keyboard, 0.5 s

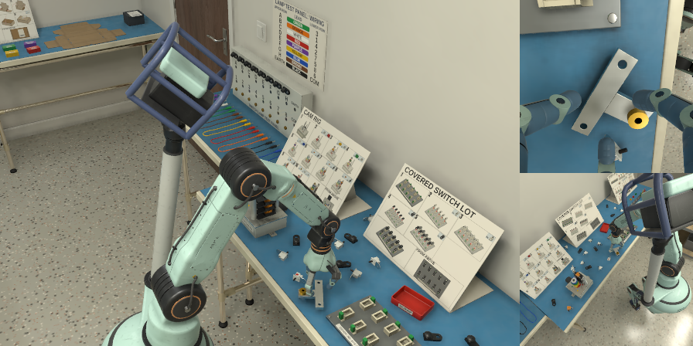R 170 1223 1218, -1 100 1, -100 -1 7, 56, tips 0 -35 147, 31 18 146, -31 18 147. Base. Camera 1284, 0 55 83, 100 1 0

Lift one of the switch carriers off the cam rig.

> a17 r22 w40 i6 e31 j7 z48 thumb 0 -29 0 index 25 14 0 middle -26 14 0
